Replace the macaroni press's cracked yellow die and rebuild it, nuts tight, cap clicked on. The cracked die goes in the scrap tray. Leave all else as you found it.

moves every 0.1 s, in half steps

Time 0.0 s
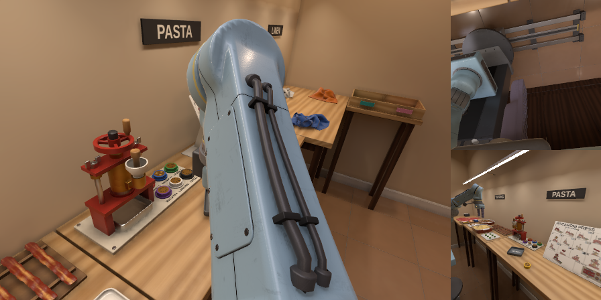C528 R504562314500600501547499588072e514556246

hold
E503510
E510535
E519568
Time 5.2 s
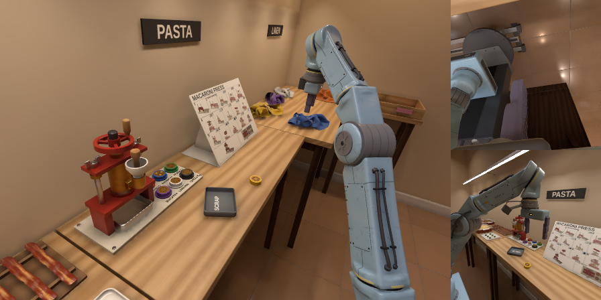C528 R572561438500600501547499588072e582555370

R500470500e501466499
R499464501e500462500
R500456500e499462504
R500448500e496468513
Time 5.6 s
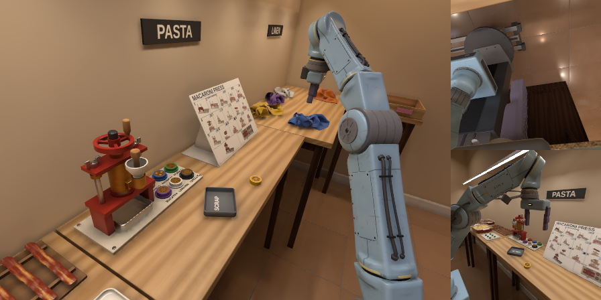C528 R572552438500600501547499588072e582547370

R499448501e496466510
R499452501e499458504
R500456500e500456500
R501454501e500456500
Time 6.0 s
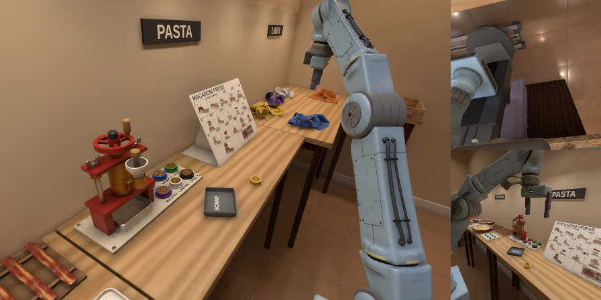C528 R572542438500600501547499588072e582539372

R500454500e500456500
R500454500e500456500
R501456501e500456500
R501456501e500456500
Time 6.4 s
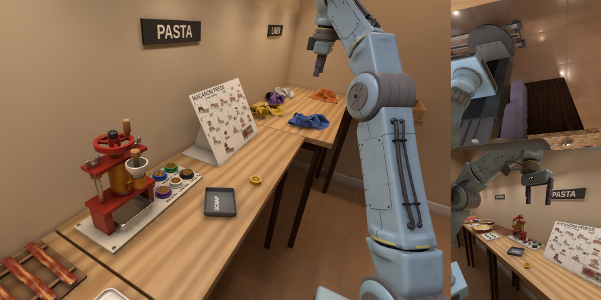C528 R572532438500600501547499588072e582529372

R500454500e500456500
R500454500e500456500
R500456500e500456500
R500456500e500456500
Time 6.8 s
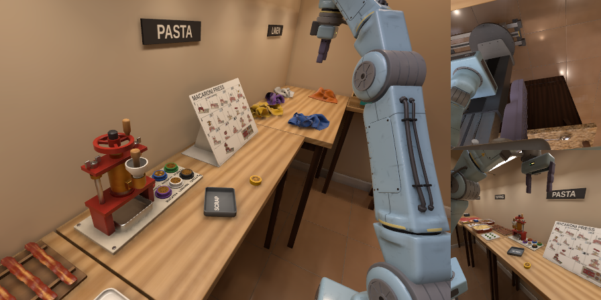C528 R572522438500600501547499588072e582519372

R500456500e500458500
R500456500e500456500
R500456500e500458500
R499454501e500456500
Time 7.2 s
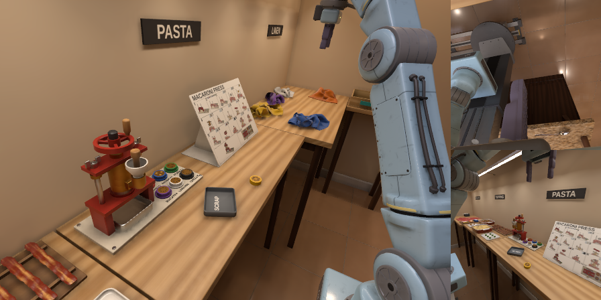C528 R572512438500600501547499588072e582509372

R500454500e500456500
R500456500e500456500
R500456500e500458500
R500454500e500458500
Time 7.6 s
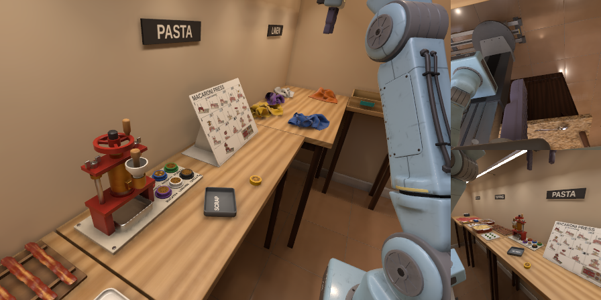C528 R572502438500600501547499588072e582499372

R500458500e501456499
R500466500e504452493
R500476500e504456487
R500484500e501472493
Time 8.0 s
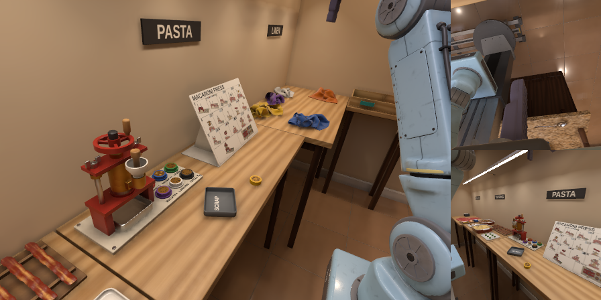C528 R572496438500600501547499588072e582489370

hold
hold
hold
hold
hold
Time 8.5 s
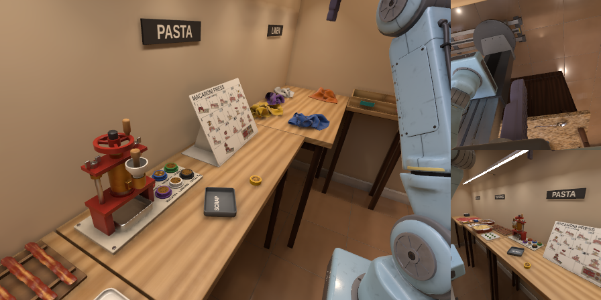C528 R572495438500600501547499588072e582488370

R481510488500496500500
R458522474500492500500
R437532459500488500500
R427540455500486500500
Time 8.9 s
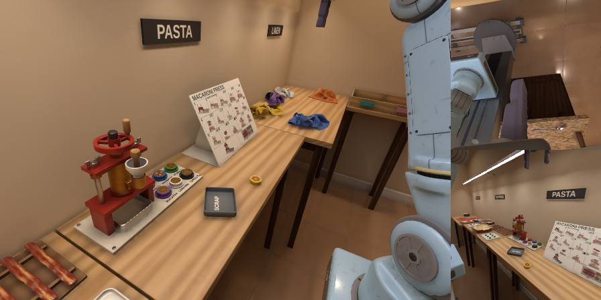C528 R562501432500600500541500591072e581483361

R420544451500484500500
R420542448501484499500
R418544450501484499500
R418544450500484500500
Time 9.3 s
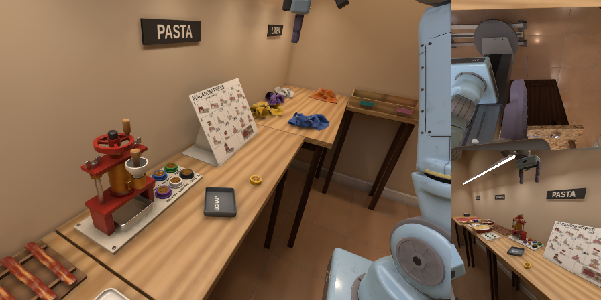C528 R544511421500600501530499595072e578478349

R420544451500484500500
R420544451500484500500
R420544451500484500500
R420544451500484500500
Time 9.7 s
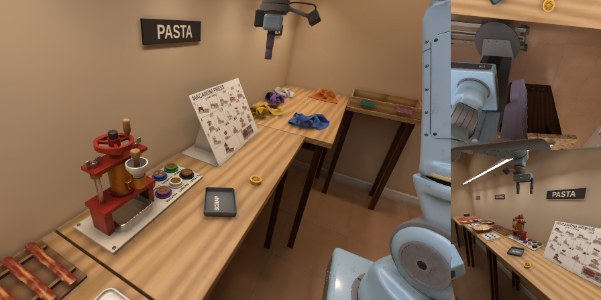C528 R527521411500600501518499598072e574476344

R418544450500484500500
R418546450500484500500
R420546451500484500500
R420544451500484500500
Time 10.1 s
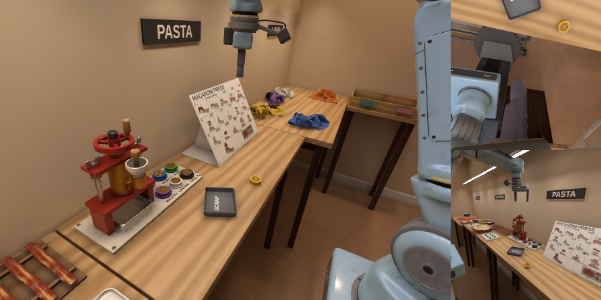C528 R509531400500600501506499600072e569477343

R418544450499484501500
R418546450499484501500
R421544452500484500500
R420544451500484500500
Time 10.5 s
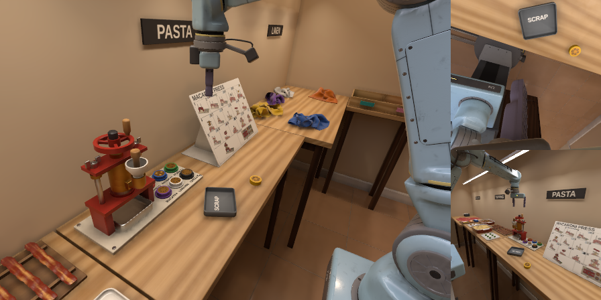C528 R491541389500600500494500600072e560480345

R420544451500484500500
R420544451501486501500e452526515
R418544452501486501500e449528515
R421544452499484501500
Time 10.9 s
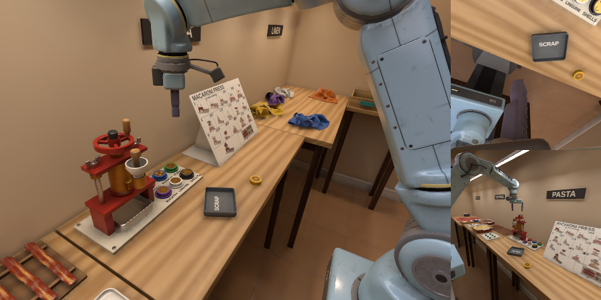C528 R473550378500600500482500598072e549485348

R433538458499486501500
R447530469500490500500
R470516482
hold
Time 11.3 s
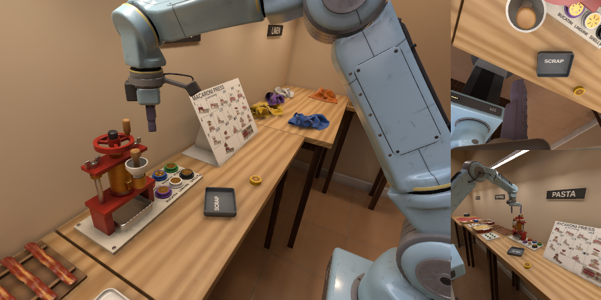C528 R463556372501600500476500597072e540491348

hold
hold
R476494505499500504460
R449488510499500507460
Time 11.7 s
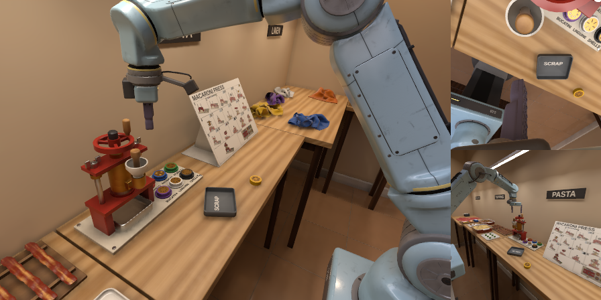C528 R460555373498600500476500597070e539491349

R423490515497500509460
R408492518497502511465
R413506519496502513500
R428522514497502511500
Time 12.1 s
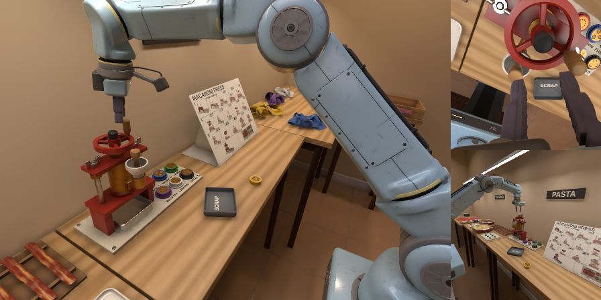C528 R442555377490600497477500597031e526503352

R455540510497500509500
R477548503499500507500
R494542503
R499530501
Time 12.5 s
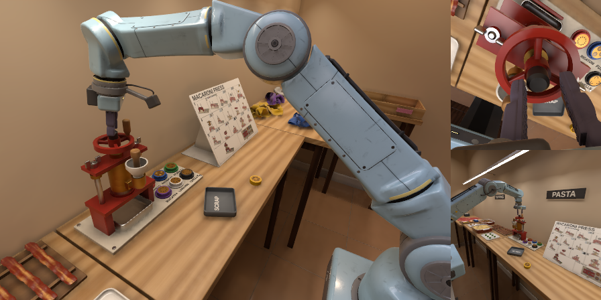C528 R438564378487599497477500597031e522509354

R500516503
R500506506
R499500504
hold
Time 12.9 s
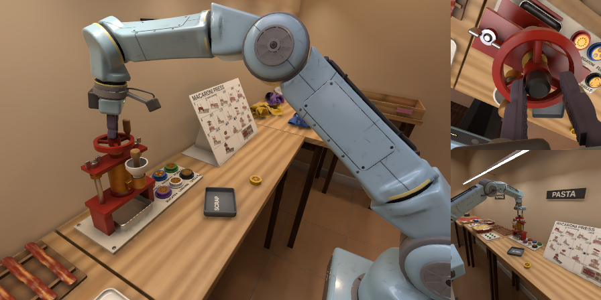C528 R437565378486599497477500597031e522510355

hold
R501500501500500500469
hold
hold
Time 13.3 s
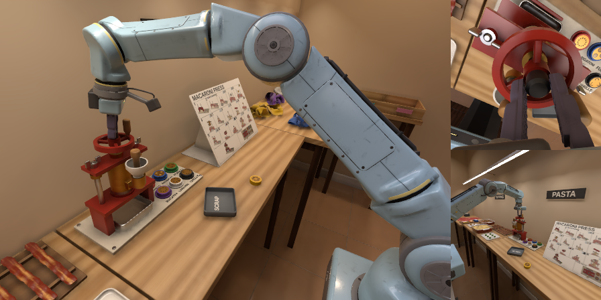C528 R437565378486599497477500597022e522510355

hold
hold
hold
R500498500
R500492500
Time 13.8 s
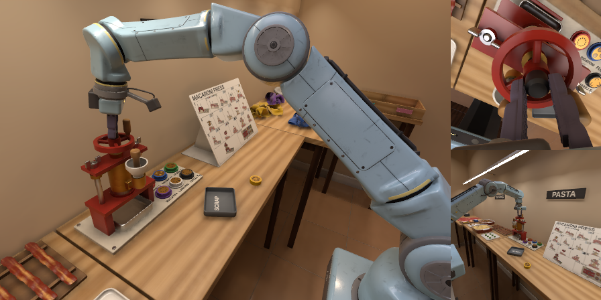C528 R437565379486599497477500597021e522510355

R500486500
R500476500
R500476500
R500478500
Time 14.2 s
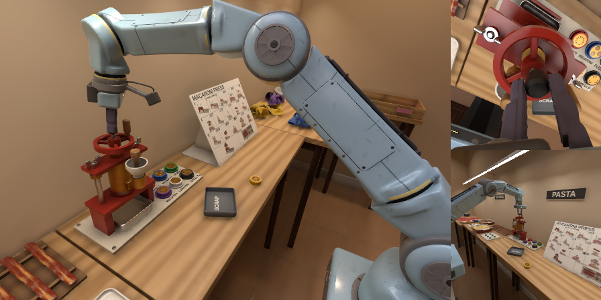C528 R437561379486599497477500597021e522509354

R500478500
R500478500
R500484500
hold
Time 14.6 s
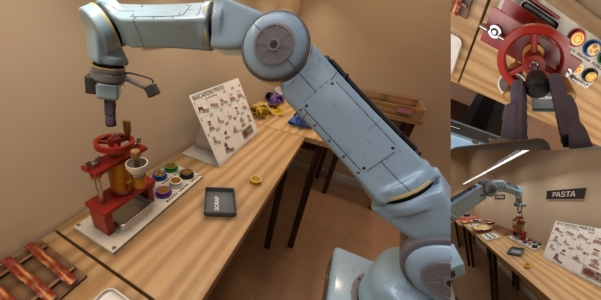C528 R437556378486599497477500597021e522509353

R500498500
hold
hold
R501484501
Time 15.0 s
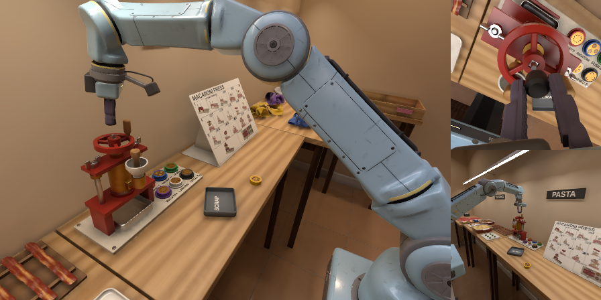C528 R437556378487599497477500597021e522509353

R509470503
R524472507
R544488512
R565512518
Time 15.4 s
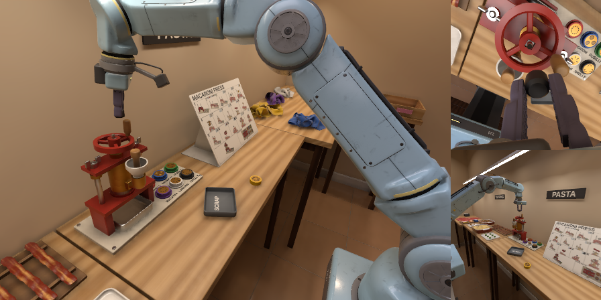C528 R444552380486599497477500597021e526504353

R581530522
R587544522
R587552522
R588556523
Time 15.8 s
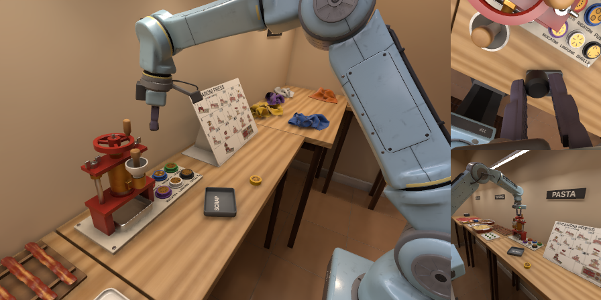C528 R463562386486599497478500597021e542494356

R587558525e560476516
R584560522
R583564524
R581564522
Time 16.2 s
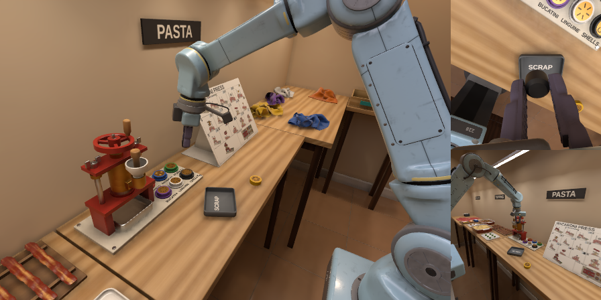C528 R481575391486599497478500597021e553489359

R580564521500498500500
R581566522
R581566522
R577568521
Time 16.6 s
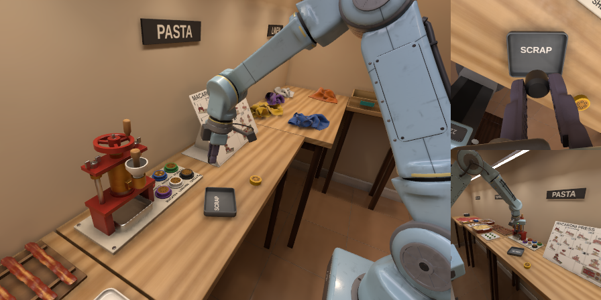C528 R499590395486599497477500597021e561489363

R577572521
R574572521
R574574521
R570576520
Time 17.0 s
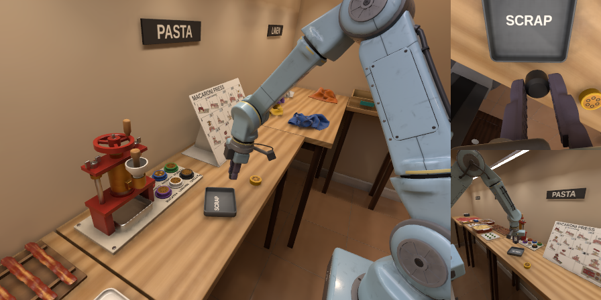C528 R515606400486599497477500597021e566492371

R563580518
R553582514
R537580510
R521564507
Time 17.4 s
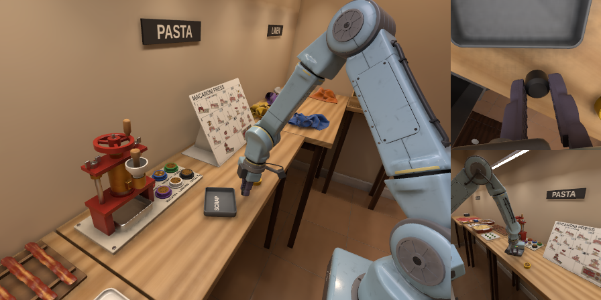C528 R526624403487599497477500597021e566501381

R507544501500500500500
R501528499
R500518500
R499510501
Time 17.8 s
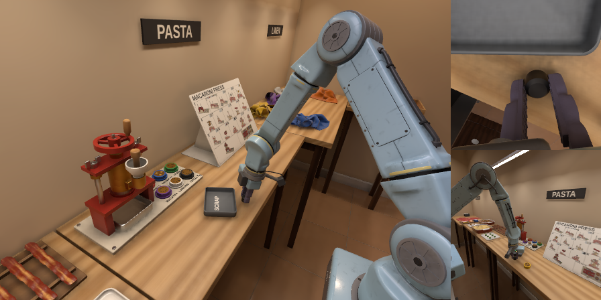C528 R526629403486599497477500597021e564505384

hold
hold
R499504499499500501510
R500504497
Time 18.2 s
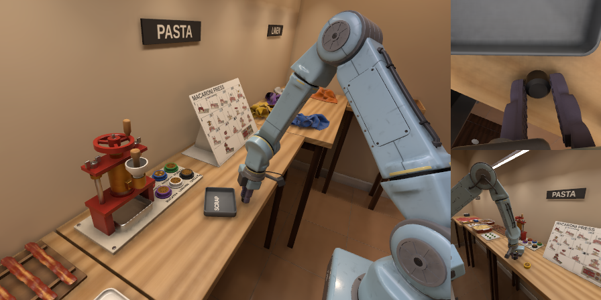C528 R526630403486599497477500597027e564505384

R501502496
R501496496
R500478497
R499460499
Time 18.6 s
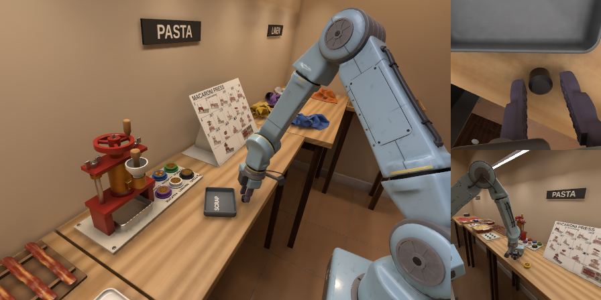C528 R526627402486599497477500597031e565504384

R487442496
R473428491501498499500
R453420486
R437418482500498500505
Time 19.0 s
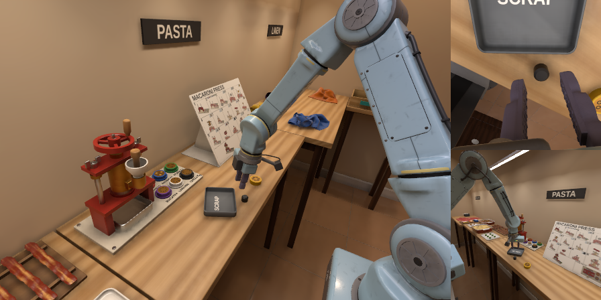C528 R519611400486599497476499597031e567495375

R430420480
R429424479499498499500
R427426478500496500500
R425428478500496500500
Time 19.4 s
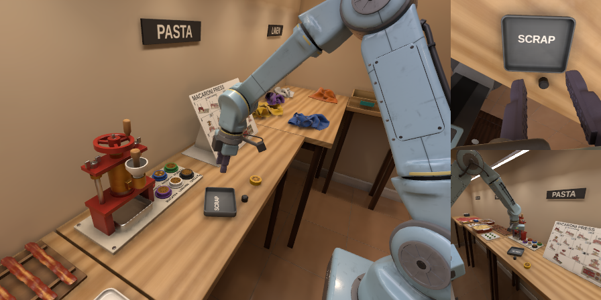C528 R503594395486599497474500597036e563490366

R425428478
R422430478500498500500
R422430478
R422430478500498500500
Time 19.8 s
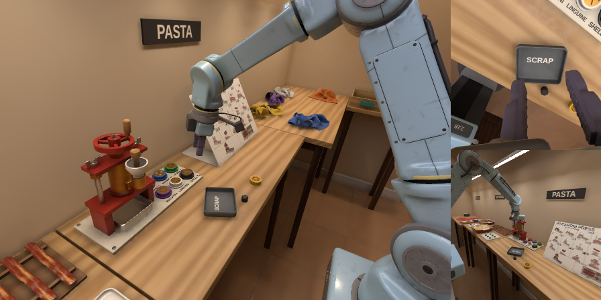C528 R485578390486599496473500596036e557488360

R422432478500498500500
R420436476500498500500
R417438476500498500500
R415438477500498500500
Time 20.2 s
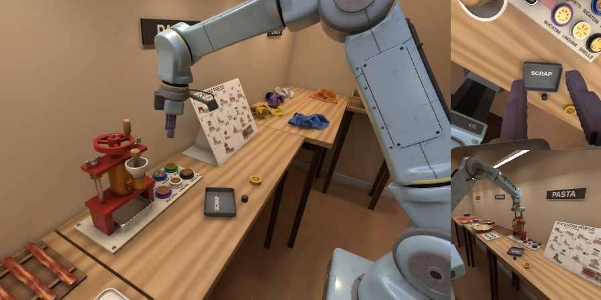C528 R468564385487599496471500596036e549490357

R413440475500498500500
R412446474500496500500
R412458474
R415472477499498501500
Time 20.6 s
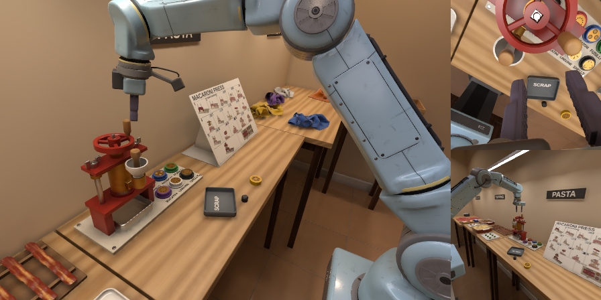C528 R449553379487599496469500595036e535498354

R433498480
R454524487
R476542493
R492544500500498500500
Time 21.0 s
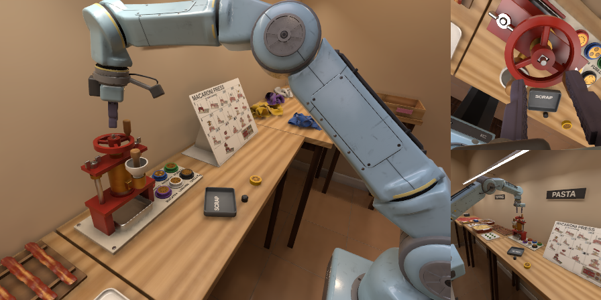C528 R440558376487599495468500595036e525506354

R499528501
hold
hold
hold
R496512502
